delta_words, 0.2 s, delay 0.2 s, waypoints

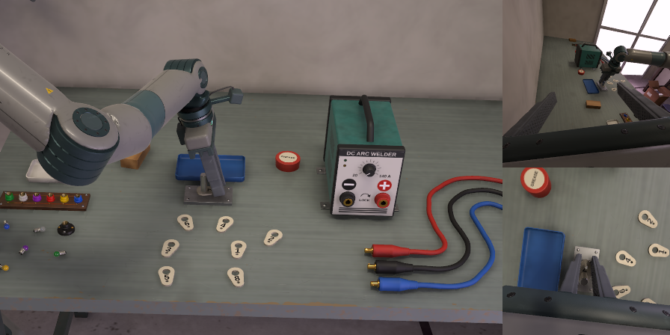R -38 933 1245, 25 97 0, -1 0 -100, 20. L -425 651 1551, 87 37 -34, -21 -34 -92, 128. Camera 964, 2 58 81, 100 -3 0

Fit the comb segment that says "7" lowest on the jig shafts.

R down 6 tipaway 0 close 10 L right 0 tipaway 0
